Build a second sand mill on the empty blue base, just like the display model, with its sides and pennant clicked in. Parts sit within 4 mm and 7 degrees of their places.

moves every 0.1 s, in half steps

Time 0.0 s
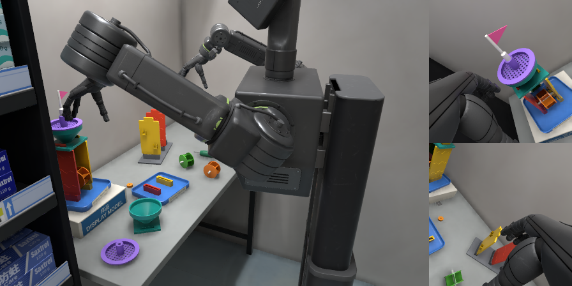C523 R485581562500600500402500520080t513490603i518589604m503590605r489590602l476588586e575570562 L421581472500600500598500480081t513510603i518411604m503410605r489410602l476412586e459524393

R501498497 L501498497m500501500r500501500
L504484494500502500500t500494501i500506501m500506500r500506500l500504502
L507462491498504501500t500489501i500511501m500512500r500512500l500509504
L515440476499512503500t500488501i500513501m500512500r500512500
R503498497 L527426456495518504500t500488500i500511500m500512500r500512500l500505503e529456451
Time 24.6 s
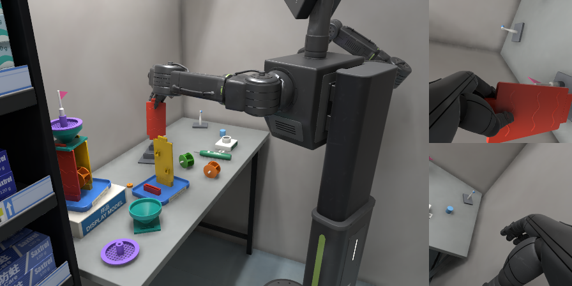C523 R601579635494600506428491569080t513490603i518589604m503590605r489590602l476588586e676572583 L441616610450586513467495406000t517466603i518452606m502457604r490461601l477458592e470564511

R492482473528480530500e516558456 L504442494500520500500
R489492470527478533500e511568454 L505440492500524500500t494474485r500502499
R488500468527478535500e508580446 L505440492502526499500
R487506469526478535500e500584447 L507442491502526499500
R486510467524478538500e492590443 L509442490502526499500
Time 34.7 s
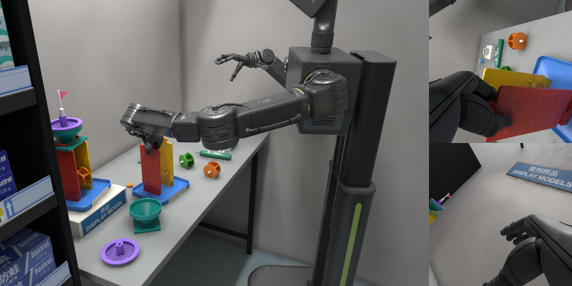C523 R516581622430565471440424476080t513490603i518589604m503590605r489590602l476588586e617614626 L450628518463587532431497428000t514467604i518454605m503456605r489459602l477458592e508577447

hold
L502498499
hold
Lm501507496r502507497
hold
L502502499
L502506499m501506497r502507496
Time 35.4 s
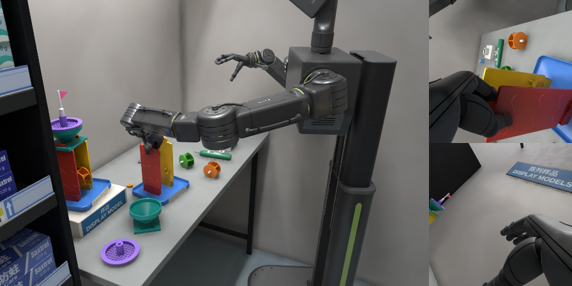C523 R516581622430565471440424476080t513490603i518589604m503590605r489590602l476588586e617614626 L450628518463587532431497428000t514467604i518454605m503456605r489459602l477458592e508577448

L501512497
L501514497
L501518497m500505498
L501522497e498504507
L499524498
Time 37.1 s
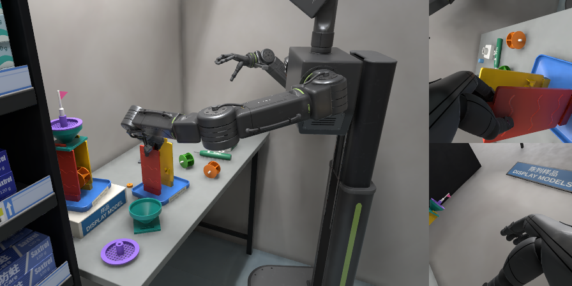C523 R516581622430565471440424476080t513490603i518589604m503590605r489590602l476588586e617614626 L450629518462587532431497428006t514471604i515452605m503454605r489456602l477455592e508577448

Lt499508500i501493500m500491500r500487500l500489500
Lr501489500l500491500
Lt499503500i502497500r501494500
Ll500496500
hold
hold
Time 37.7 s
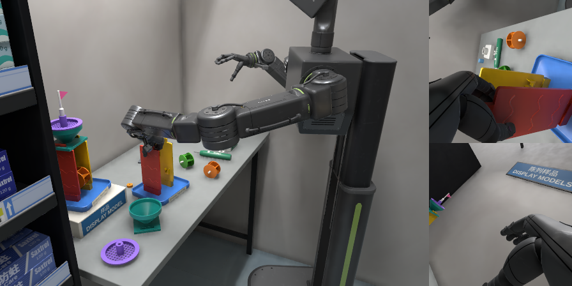C523 R516581622430565471440424476080t513490603i518589604m503590605r489590602l476588586e617614626 L450629519462587533431497428020t512477604i517445605m503445605r490444602l477443592e508577448

L506486494
L513474489
L518464485
L521460482
L521456482
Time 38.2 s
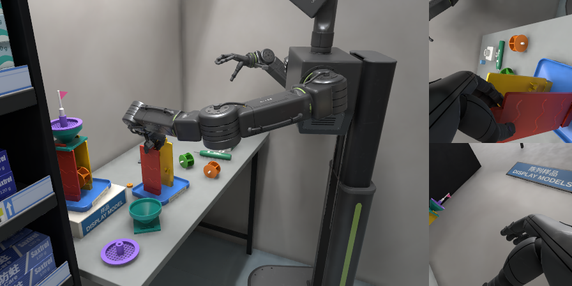C523 R516581622430565471440424476080t513490603i518589604m503590605r489590602l476588586e617614626 L452625517462587532431497428020t512477604i518444605m503445605r490444602l477443592e509575444

L523452481
L521454482
L520460484
L513474489
Le501488496
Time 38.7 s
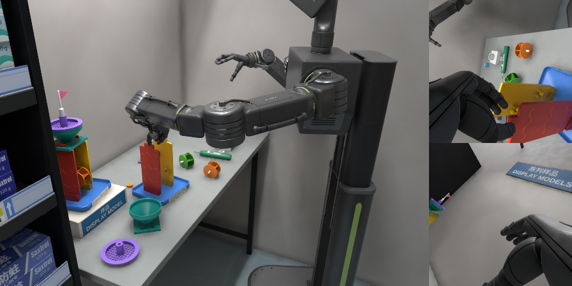C523 R516581622430565471440424476080t513490603i518589604m503590605r489590602l476588586e617614626 L456616514462587532431497428020t512477604i518444605m503445605r490444602l477443592e511572438

L503494497
hold
hold
hold
Lt500501501i500498501
Lt500507502i501490502m500494502r500504498l500500499
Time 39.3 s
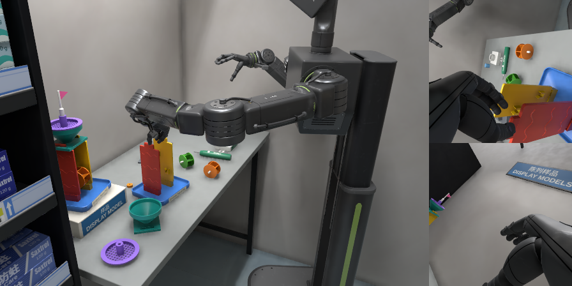C523 R516581622430565471440424476080t513490603i518589604m503590605r489590602l476588586e617614626 L456616513462587533431497428021t512478604i518444606m503445605r490444602l477443592e511570438

Lt500519502i501480502m501483503r501516487l503511495
Lt500527499i502472498m501474501r502523469l505521483
Lt501525497m502473498r502516462l505522469
Li501487497r501506471l503512466
Lr500500487l501504479
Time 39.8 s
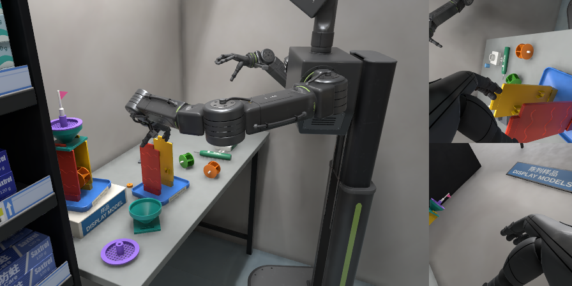C523 R516581622430565471440424476080t513490603i518589604m503590605r489590602l476588586e617614626 L456616513462587533431497428081t513508604i520413605m505413606r492467562l482468561e511570438

Lt500503499r500500496
Lr500500498
Lr500500498l500500498
hold
Lt500498501i500501501m500501501r500499498l500499498
L511484494500494500500t500489501i500509501m500507500
L526460489497484499500t500483501i500514501m500512500
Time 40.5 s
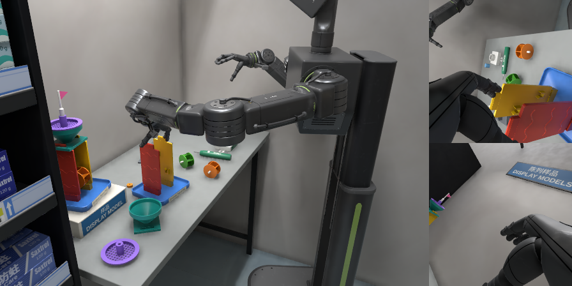C523 R516581622430565471440424476080t513490603i518589604m503590605r489590602l476588586e617614626 L456615513462587532431497428081t513507604i520414605m505413606r492466556l482467551e512570437

L538442486497472497500m500511500
L550434491494462496500t500489500i500510500m500512500
L554444504496456495500t500488500i500511500m500512500
L561458521495452493500t500487500i500511500m500512500e521444471
L560480538495452493500t500489500i500511500m500512500
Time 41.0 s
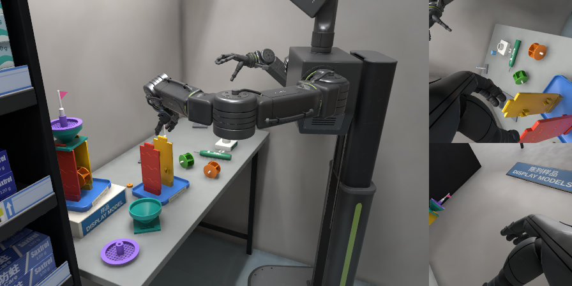C523 R516581622430565471440424476080t513490603i518589604m503590605r489590602l476588586e617614626 L465605512458589519451495413040t513485605i520434606m505433605r492466556l482467550e517562428

L558496549495452493500t500490500i500512500m500512500
L555512557497452491500t500491500i500511500m500512500
L551520560497452491500t500493498i500505498m500504498r500500499l500500499
L547526560498450490500t500500499i500503500m500502500
L545530560499450492500t500501500i500501500m500501500
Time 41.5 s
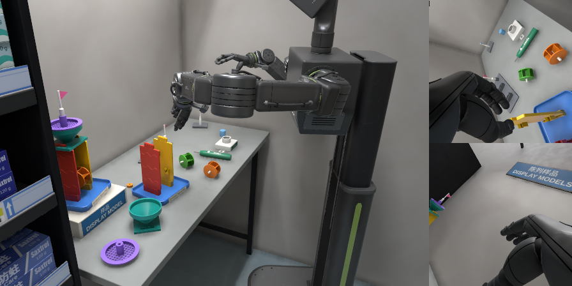C523 R516581622430565471440424476080t513490603i518589604m503590605r489590602l476588586e617614626 L475607523459591501483493402015t513474603i520447605m505445604r492466555l482467550e515552433

L543530561499450492500t501489497i499507498m500507498r500500499l500500499
L543532561499450492500t500501501i500501500m500502500r500500501l500500501
L543530561501450491500t500499500i500501500m500501500r500500501l500500501
L543530561501450491500t501490497i499506499m500505499r500500499l500500499
L543530559503450490500t500501501i500499501m500499501r500499500l501500500
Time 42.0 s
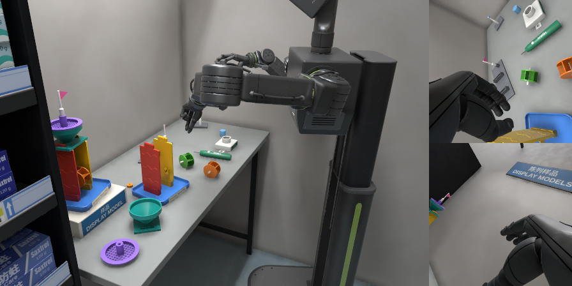C523 R516581622430565471440424476080t513490603i518589604m503590605r489590602l476588586e617614626 L484614535467594487517492402006t513470603i519451605m505450604r492466555l482467550e509551446

L543530559503450490500t500496499i500501499m500502499r500500499l500500499
L543532559503450490500t499507502i501495501m500497501r500500501l500500501
L543532559503450490500e478522593
L541536555504450492500e483526595
L540540552504450492500
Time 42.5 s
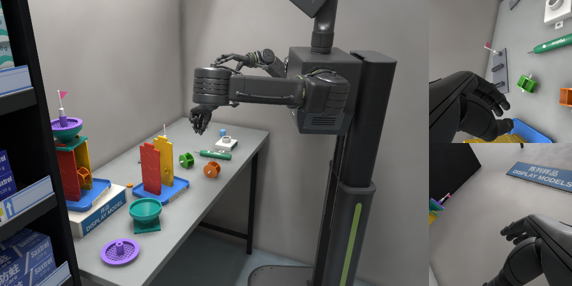C523 R516581622430565471440424476080t513490603i518589604m503590605r489590602l476588586e617614626 L493620547480596478549491414011t513472604i520448605m505449605r492466556l482467550e504556463

L538546548504450492500e493528586
Re500498500 L534552541505450492500e498514588
L531560532505450492500e503500584
L525566523506450494500e505506579
L521572512506452494500e505524562
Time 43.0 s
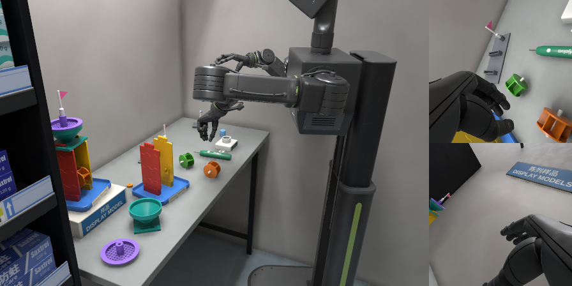C523 R516581622430565471440424476080t513490603i518589604m503590605r489590602l476588586e617614627 L500632555494597476576489436012t512473604i520448605m505449605r492466556l482467550e503560480

L516574503507454495500e504562535
L511574496505462496500e504578518
L507566491505470496500
L505550492503482497500
L506528494502490499500
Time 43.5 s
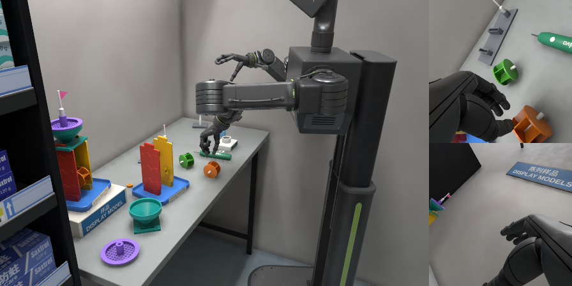C523 R516581622430565471440424476080t513490603i518589604m503590605r489590602l476588586e617614626 L502646555503598479589488457012t512473604i520448605m505449605r492466556l482467550e504572485

hold
hold
hold
L501502497
L502520493
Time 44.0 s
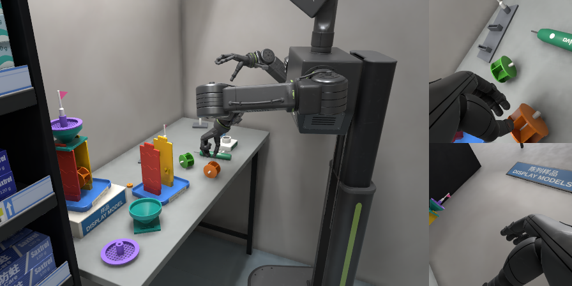C523 R516581622430565471440424476080t513490603i518589604m503590605r489590602l476588586e617614626 L502648555503598480590488458012t512473604i520448605m505449605r492466556l482467550e504573485

L502538489
L503550486500502500500
L502548487
L502534489
L502518493500500500500
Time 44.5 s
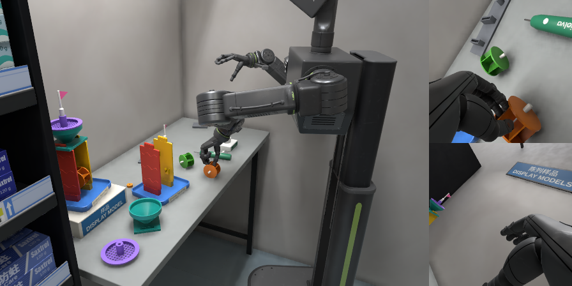C523 R516581622430565471440424476080t513490603i518589604m503590605r489590602l476588586e617614626 L502656553503598479590488458012t512473604i520448605m505449605r492466556l482467550e505578484

hold
Lt500498500i500503500m500502500
Lt500496500i500505500m500504500
Lt500496500i500505500m500505500
Lt500496500i500506500m500505500
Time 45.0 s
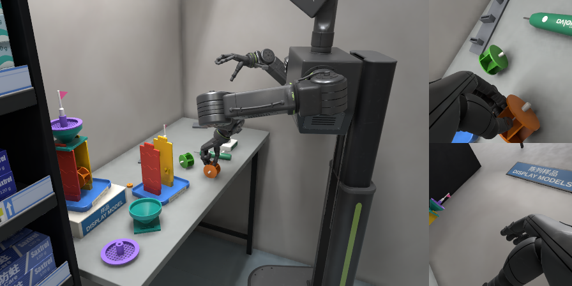C523 R516581622430565471440424476080t513490603i518589604m503590605r489590602l476588586e617614626 L502657553503598479590488458004t513469604i520453606m505453605r492466556l482467550e505579484

Lt500496500i500506500m500505500
Lt500496500m500505500
L502496499t500499500i500502499m500501500
L502488499t501494498i499503499m500501499r500500499l500500499
L502478499t501492497i499503498m500502498r500500497l501500498e496480501
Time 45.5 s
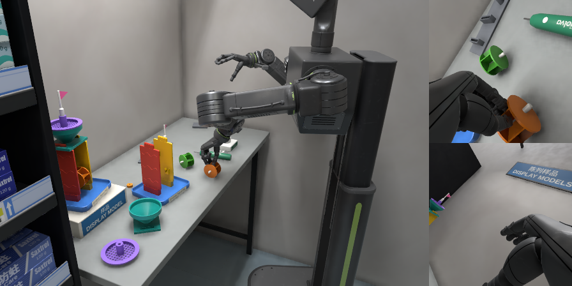C523 R516581622430565471440424476080t513490603i518589604m503590605r489590602l476588586e617614626 L502656553503598479590488458000t513467605i520456606m506455606r492466555l482467550e505579484

L501472497t501491497i499504499m499505498e496470506
L501472497i499505498l501500498e496466506
L501478497r500500498l500500498e497476503
Lm500504498r500500498l500500498e498486501
hold
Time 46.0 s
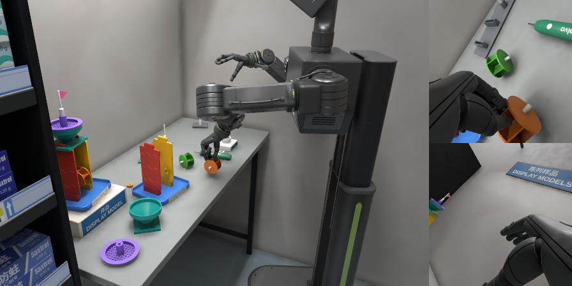C523 R516581622430565471440424476080t513490603i518589604m503590605r489590602l476588586e617614626 L502652553503598479590488458000t513467604i521457606m505456606r492466551l482467547e504574485

Lr500500498l500500498
hold
hold
L502466499501500504500e497474499
L504432499505500509500r500499499l500499499e495442498
Re500498500 L504392499508500516500e496404499
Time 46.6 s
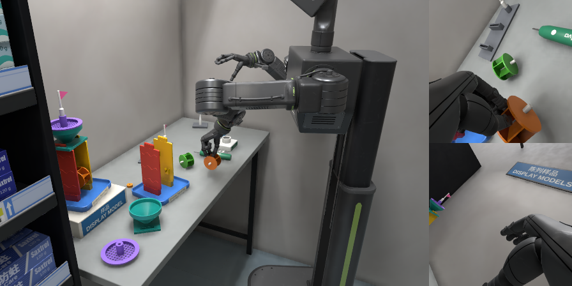C523 R516581622430565471440424476080t513490603i518589604m503590605r489590602l476588586e617614626 L502646553501598481590491458000t513467604i521457605m505456606r492466549l482466544e504570485

L505372496513502523500e503374501
L504360494514502527500e505386492
L505356492515502531500r499499499e511394483
L501356485515502531500e518394474
L494360477516502533500e526386467
